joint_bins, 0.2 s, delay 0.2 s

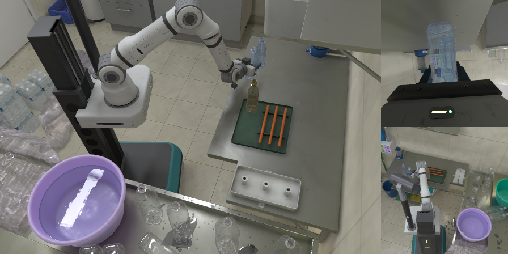R joints -10 53 107 -52 -58 16, 677 256 850, 55 77 -33, -82 58 -1, 50. Torso joints 478. Camera 526 -988 1892, -10 62 -78, 99 7 -8

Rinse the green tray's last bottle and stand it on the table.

128 129 128 128 128 128 152 128
